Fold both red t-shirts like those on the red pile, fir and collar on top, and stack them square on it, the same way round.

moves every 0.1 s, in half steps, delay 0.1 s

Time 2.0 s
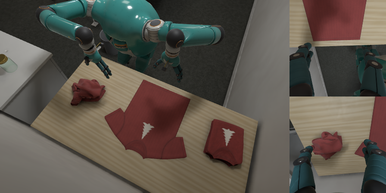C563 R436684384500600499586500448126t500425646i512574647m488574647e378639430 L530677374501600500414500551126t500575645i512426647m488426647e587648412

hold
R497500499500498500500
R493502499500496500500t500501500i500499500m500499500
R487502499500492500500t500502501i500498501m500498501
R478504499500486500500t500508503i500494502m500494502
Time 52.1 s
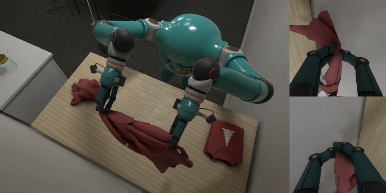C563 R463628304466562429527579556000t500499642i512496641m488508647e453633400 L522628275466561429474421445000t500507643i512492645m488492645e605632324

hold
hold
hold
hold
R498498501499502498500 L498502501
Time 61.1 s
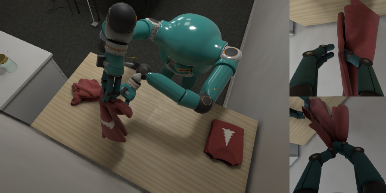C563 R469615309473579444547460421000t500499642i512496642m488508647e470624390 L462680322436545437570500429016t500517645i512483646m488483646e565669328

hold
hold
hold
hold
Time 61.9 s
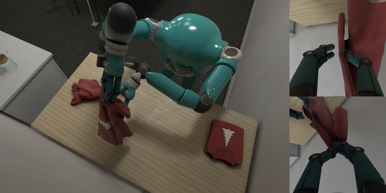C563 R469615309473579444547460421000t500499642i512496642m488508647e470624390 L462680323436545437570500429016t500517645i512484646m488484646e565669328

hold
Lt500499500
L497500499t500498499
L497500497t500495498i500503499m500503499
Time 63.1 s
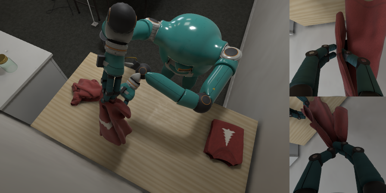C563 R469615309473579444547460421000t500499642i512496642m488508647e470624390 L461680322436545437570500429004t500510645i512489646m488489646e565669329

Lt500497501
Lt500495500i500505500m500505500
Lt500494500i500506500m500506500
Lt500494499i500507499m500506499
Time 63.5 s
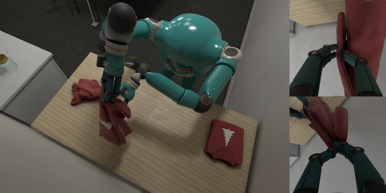C563 R469615309473579444547460421000t500499642i512496642m488508647e470624390 L461680322436545437570500429000t500508646i512492648m488493647e565669329

Lt500497499i500505499
Lt500492496i500508496m500506497
Lt500488494i500511495m500509496
Lt500485493i500512494m500511495
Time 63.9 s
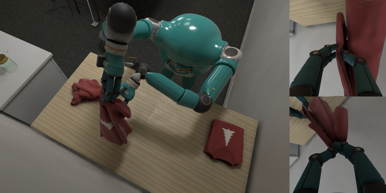C563 R469615309473579444547460421000t500499642i512496642m488508647e470624390 L461680322436545437570500429000t500507647i512494648m488494648e565669329

hold
hold
hold
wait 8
R500500500501498502500 L502498499499502498500
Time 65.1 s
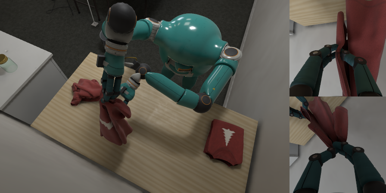C563 R469615309473579444547460421000t500499642i512496642m488508647e470624390 L461680322436545437570500429000t500507646i512494648m488495648e565669329

R498500501502496504500 L505498498498502496500
R498500501502494505500 L509496496498502495500
R498500501501490508500 L512496492497504493500
R499500498503486512500e495496509 L519492489494504492500
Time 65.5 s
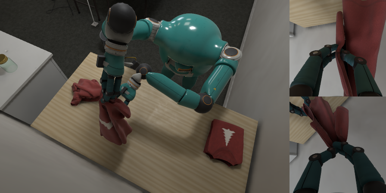C563 R468615309473578444553463423000t500499642i512496642m488508647e470624390 L463679321437546438569496427000t500507646i512494648m488495648e566668328

R497502497505482515500 L525490487492506488500
R497502499505478517500 L526488484492506486500
R497502499506478519500 L529486481492508486500
R497502497507476521500 L529486483491508484500
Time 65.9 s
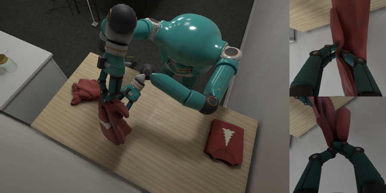C563 R468616309472577443566473430000t500499642i512496642m488508647e469624392 L468677318438548438565487425000t500507646i512494648m488495648e570666325

R497502497507476521500 L531484482491508484500
R497502497506476519500 L529482481491508484500
R497502499506476519500 L529482481493506484500e526470490
R497502499506478519500 L530482480493506484500
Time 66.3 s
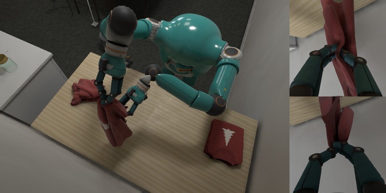C563 R467616308470576442581487442000t500499642i512496642m488508647e468624392 L475673314440551438558474423000t500507646i512494648m488495648e575662323

R497502497506478519500 L530480480491508484500
R497504497507476521500 L530480478491508484500
R497504497507476521500 L528480479491508484500
R497504497506476519500 L528478479490508483500
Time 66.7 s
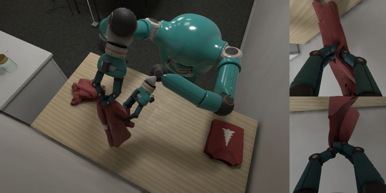C563 R466617308469574440590504457000t500499642i512496642m488508647e466625393 L482669310443554438550463422000t500506646i512494648m488495648e581657321

R497502499506476519500 L529478481491506484500
R497502499504476520500 L530478478491506484500
R497502499504476520500 L530476478491508484500
R497502497506478519500 L528476479491508484500
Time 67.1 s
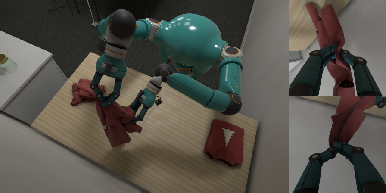C563 R466618307469572438595519475000t500499642i512496642m488508647e464626394 L488664305447557437540451422000t500506646i512494648m488495648e586652320

R497504497506478519500 L530476478491508484500
R497504497507478521500 L530476478491508484500
R497504499508478523500 L530474478491508484500
R499504498508478523500 L528474479491506484500
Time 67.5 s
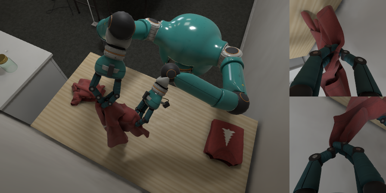C563 R465618306469570436593535492000t500499642i512496642m488508647e462627394 L495659300450559437529442424000t500506646i512494647m488495648e592648319

R497504497507480521500 L527472477491506484500
R497504497507480521500 L529470476491508484500
R497504499508480523500 L529468476491508484500
R499504498508478523500 L526466475491508484500
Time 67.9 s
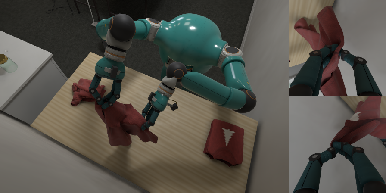C563 R464619306467568435586550509000t500499642i512496642m488508647e461628395 L501653295454560435517434427000t500506646i512494647m488495648e596644319

R497504497508478523500 L528466474491506484500
R497504497508480523500e493498510 L528466474491506484500
R497504497507480521500 L528464474491508484500
R497504499507480521500 L526464475491508484500
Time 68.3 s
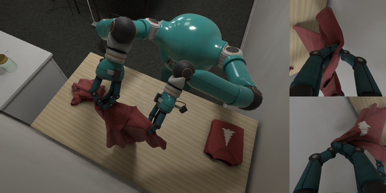C563 R464620305466566434573563525000t500499642i512496642m488508647e459628396 L507645290457561434505428431000t500506646i512494647m488495648e599640320

R497508499508478523500 L526462475491508484500
R498506496508478523500 L527460473491508484500
R498504496507480521500 L527460473491506484500
R497506499507480521500 L527458473491506484500
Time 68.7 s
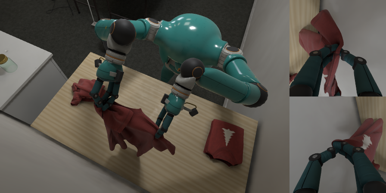C563 R463621305465565432557572540000t500499642i512496642m488508647e458629397 L513637284461562432492424435000t500506646i512494647m488494648e602636322

R496506500508480523500 L525458473491508484500
R497506497507480521500 L524462474492508486500
R498504496506482519500 L523466477492506488500
R497504499505486515500 L520470480493504490500
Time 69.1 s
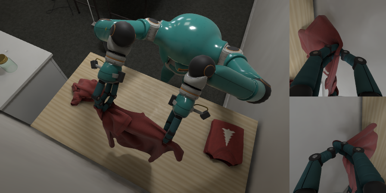C563 R463622304466563430537577551000t500499642i512497642m488508647e456630398 L519628278464562430479422441000t500506646i512494647m488494648e603632324

R496504500503490512500 L515476485494504492500
R496502500503494507500 L509484490496502495500
R498500501502496504500 L506492493497500497500
R500500500501498502500
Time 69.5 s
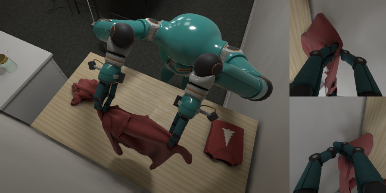C563 R462623304466562429528579555000t500499642i512496642m488508647e455630399 L522623275466562429474421444000t500506646i512494647m488494648e603629325

L502498499
R498500501 L502498499500500500500
hold
hold
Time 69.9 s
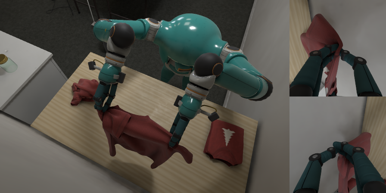C563 R463623304466562429527579556000t500499642i512496642m488508647e455630399 L522623275466561429473421445000t500506646i512494647m488494648e603629325

hold
hold
hold
hold
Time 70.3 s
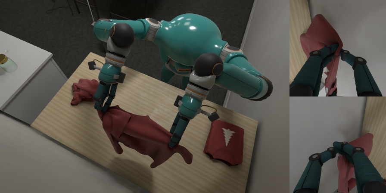C563 R463623304466562429527579556000t500499642i512496642m488508647e455630399 L522623275466561429473421445000t500506646i512494647m488494648e603629325

hold
hold
hold
hold
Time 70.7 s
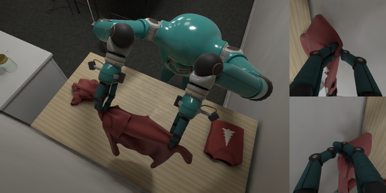C563 R463623304466562429527579556000t500499642i512496642m488508647e455630399 L522623275466561429473421445000t500506646i512494647m488494648e603629325

hold
hold
hold
hold
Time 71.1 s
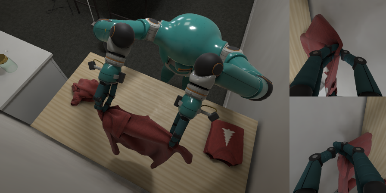C563 R463623304466562429527579556000t500499642i512496642m488508647e455630399 L522623275466561429473421445000t500506646i512494647m488494648e603629325

hold
hold
hold
hold
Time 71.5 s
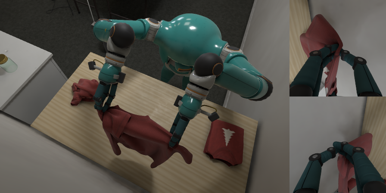C563 R463623304466562429527579556000t500499642i512496642m488508647e455630399 L522623275466561429473421445000t500506646i512494647m488494648e603629325

hold
hold
R497502499498500501500 L499504498498500501500
R494506496496500502500 L498508495496500502500
R490514491493502503500 L495514489494500505500e513508494
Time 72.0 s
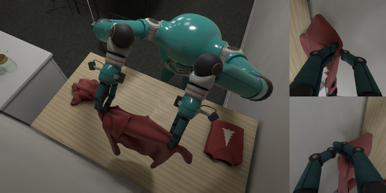C563 R462624303466561428526580555000t500499642i512496642m488508647e454631399 L522624275466560428473420446000t500506646i512494647m488494648e603630325

R487520486489502505500 L491520484490500507500
R485526481485500507500 L489524481486498508500
R482526480484500507500 L488528477484498509500
R483528481484502509500e479520512 L487528480484500509500
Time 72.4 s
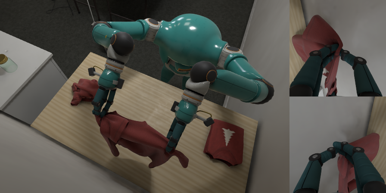C563 R460628300464553423523585548000t500499642i512496642m488508647e451635400 L520628271464553423477415453000t500506646i512494647m488494648e605632324

R486522484486502508500 L490522483488500508500
R491514491491500504500 L495516489491500504500
R493512494494500501500 L497510493495500502500
L498506496
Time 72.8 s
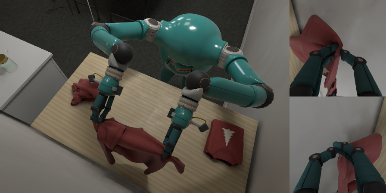C563 R458632297462545419519589540000t500499642i512496642m488508647e448638402 L517632268462545419480410460000t500506646i512494647m488494648e607636321

R497500499
hold
hold
hold
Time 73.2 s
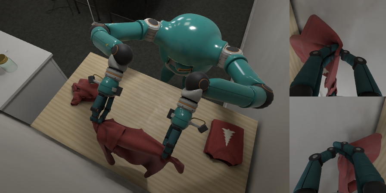C563 R458632297462544419519590540000t500499642i512496642m488508647e447639402 L517632268461544419480410460000t500506646i512494647m488494648e607637321

hold
R497500499 L501500497 B499499500
R498500495 L501500493 B498498500
R499500492 L502498490 B496497500
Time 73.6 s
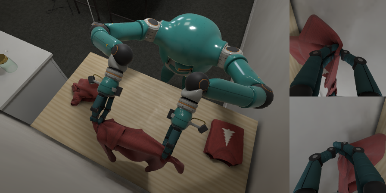C563 R458632296462544419519590540000t500499642i512496642m488508647e447639402 L517632268461544419480410460000t500506646i512494647m488494648e607637321

R499500487 L503498488 B494496500
R500498485 L503500483 B493495501
R501498482 L502500479 B491494501
R501500478 L503500477 B490493500
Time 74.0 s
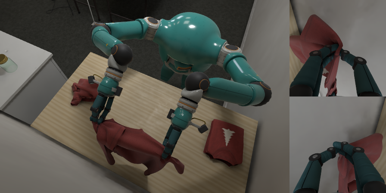C563 R458632296462544419519590540000t500499642i512496642m488508647e448639403 L517632268462544419480410460000t500506646i512494647m488494648e607637324

R500500476 L502500475 B489493500
R501498473 L503500472 B488492501
R502498471 L504500470 B488491501
R500498471 L504500470499500503500 B487491501
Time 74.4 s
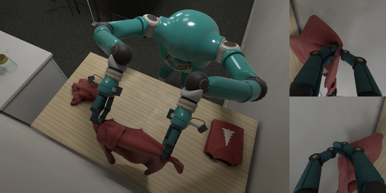C563 R458632296462544419519590540000t500499642i512496642m488508647e451639404 L517632268462544419480410460000t500506646i512494647m488494648e605638329

R500500471500502500500 L502500471 B487491500
R502500471 L506500469 B487491500
R502498471 L506500469 B488492501
R500500471 L502500471 B488492501
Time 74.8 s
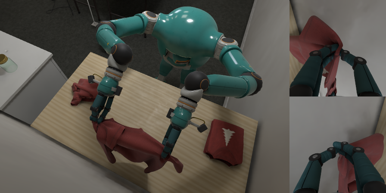C563 R458632297462544419519590540000t500499642i512496642m488508647e455639406 L517632268461544419481410461000t500506646i512494647m488494648e603639336

R501500473 L502500471 B488492501
R500500476 L504500474 B489492501
R501500478 L503500477 B490493500
R500500480 L504502479 B492494500
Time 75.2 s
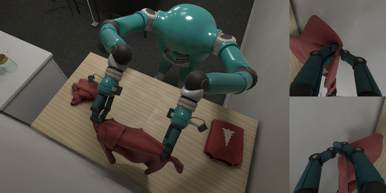C563 R458632297462544419519590540000t500499642i512496642m488508647e459639407 L517632268462544419481410461000t500506646i512494647m488494648e601640342

R501502482 L503502481 B493495500
R501500487 L502500486 B495496501
R499500494 L500500491 B496498500
R498500496
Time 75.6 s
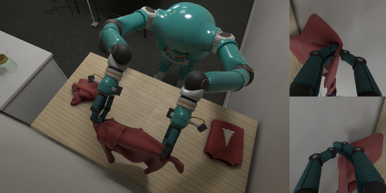C563 R458632297462544419519590540000t500499642i512496642m488508647e462639409 L517632268462544419481410461000t500506646i512494647m488494648e599640346

L501502497
hold
R497500499 L501502497
hold
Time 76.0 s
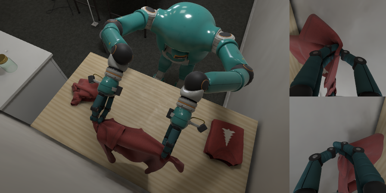C563 R458632297462544419519590540000t500499642i512496642m488508647e462639409 L517632268462544419481410461000t500506646i512494647m488494648e599640346

hold
hold
R500500500500500500500 L500500500
hold
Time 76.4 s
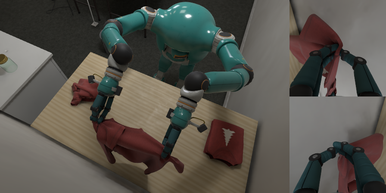C563 R458632297462544419519590540000t500499642i512496642m488508647e462639409 L517632268462544419481410461000t500506646i512494647m488494648e599640346

hold
hold
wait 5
R499504503 L503506501500500500500
R501510506502500499500 L504512505502500499500
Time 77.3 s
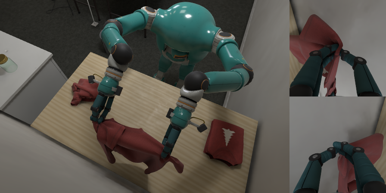C563 R458632297462544419519590540000t500499642i512496642m488508647e462639409 L517632268462544419481410461000t500506646i512494647m488494648e599640346

R503520512504502498500 L507520510504500498500
R504530518505502498500 L511528515505500498500
R506540524505502498500 L516540521507500497500
R509546529507502497500 L519548527508500499500
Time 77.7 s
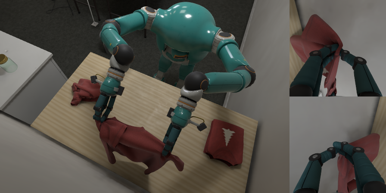C563 R459637300462547420520588542000t500499642i512496642m488508647e460641410 L519637271462547420479411458000t500506646i512494647m488494648e601641345

R511552535509502496500 L518552531510500498500
R514552536509502496500 L519550533509500496500
R514550537508502494500 L520550535509500496500
R515552539508502494500 L523552536509500496500
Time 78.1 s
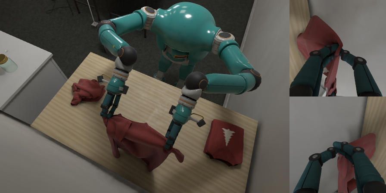C563 R463649308463553423523585548000t500499642i512496642m488508647e452645414 L523649279463553423477415452000t500506646i512494647m488494648e610646344

R515550539509500496500 L521550537509500496500
R516550541511500495500 L522550539509500496500
R516548541511502495500 L522548540511500495500
R519548542509502496500 L522548540511500495500
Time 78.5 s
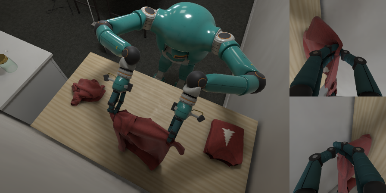C563 R466659315465558426525581553000t500499642i512496642m488508647e448648417 L526659286465558427474419448000t500506646i512494647m488494648e615648343

R519548542509502496500e483506516 L524548540509500496500
R517548543511500495500 L523548542509500496500
R518546545511500495500 L523546542511498495500
R518546545511502495500 L523546542511500495500e521502504
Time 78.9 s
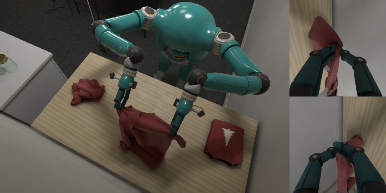C563 R471670326467565431527576558000t500499642i512496642m488508647e443650421 L531670297467565431471424442000t500506646i512494647m488494648e622651343

R520544544513502494500 L523544542511500495500
R520542544513502494500 L523542542513500494500
R520542544513502494500 L524542544513500494500
R518544545513500494500 L522544545513498494500
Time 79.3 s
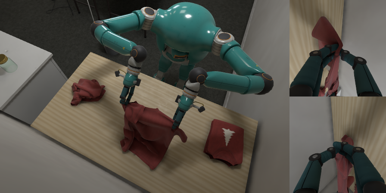C563 R475678334469570436530571564000t500499642i512496642m488508647e442652422 L535678305469571436469429437000t500506646i512495647m488494648e626652344

R520542546513500494500 L524544544513498494500
R519542546511502495500 L525542546513500494500
R521542547511502495500 L525542546513500494500
R521540547513502494500 L525542546511500495500
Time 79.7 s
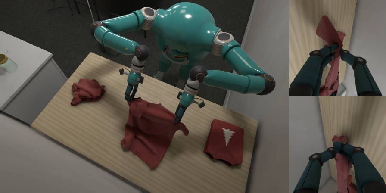C563 R481689345473577443533564570000t500499642i512496642m488508647e439656424 L541689316473578443466437430000t500506646i512495647m488494648e630654344

R521538547513500494500e494504507 L526540548511500495500e515504504
R521540547513500494500e494504507 L526540548513500494500e513500505
R521538547513502494500 L525538546513498494500
R520536546511502495500 L524536544511498495500
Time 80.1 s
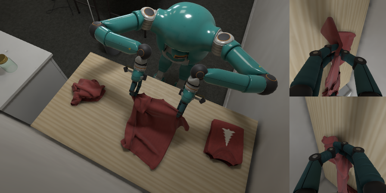C563 R485696354476582449535557574000t500499642i512496642m488508647e438656425 L545696325475582449464443426000t500506646i512495647m488494648e633655345

R517530538509500496500 L522530539509500496500
R513524534509500496500 L516524532509500496500
R508516523 L512516521
R506510513504502498500 L508510514504500498500
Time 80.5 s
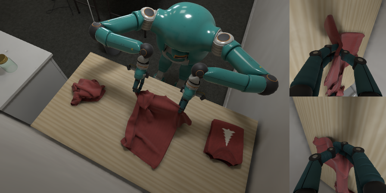C563 R488702362478586454537551578000t500499642i512496642m488508647e437659426 L549702333478586454463449423000t500506646i512495647m488494648e635656345

hold
hold
hold
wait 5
R500502504 L502502504499500498500
